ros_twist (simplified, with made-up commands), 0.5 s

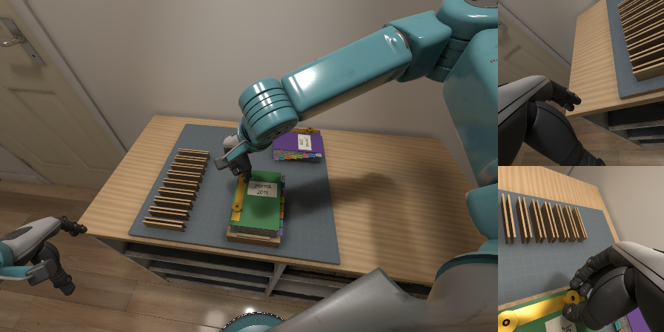R 448 -129 129, -18 -4 -98, 97 12 -19, 21, tips 15 29 124, 24 65 125, 6 64 124. L 411 237 102, -8 0 -100, -100 0 8, 96, tips 15 12 123, 21 -106 124, 4 -106 125. Base. Head -23 50. Camera 175 -30 509, 59 -25 -77, -39 -92 0

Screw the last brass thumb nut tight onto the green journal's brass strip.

right_twist: {linear: {x: 0.001, y: 0.002, z: 0.005}, angular: {x: -0.17, y: 0.22, z: 1.94}}
right_gripper: {position: 0.023}
right_thumb: {thumb_x: 0.000, thumb_y: 0.000, thumb_z: 0.000}
right_index: {index_x: 0.000, index_y: 0.002, index_z: 0.000}
right_middle: {middle_x: 0.000, middle_y: 0.003, middle_z: 0.001}
left_twist: {linear: {x: 0.000, y: 0.000, z: 0.000}, angular: {x: 0.00, y: 0.00, z: 0.00}}
left_gripper: {position: 0.096}
left_thumb: {thumb_x: 0.000, thumb_y: 0.000, thumb_z: 0.000}
left_index: {index_x: 0.000, index_y: 0.000, index_z: 0.000}
left_middle: {middle_x: 0.000, middle_y: 0.000, middle_z: 0.000}
cmd_vel: {linear: {x: 0.000, y: 0.000}, angular: {z: 0.000}}
head: {pan: 0.00, tilt: 0.00}
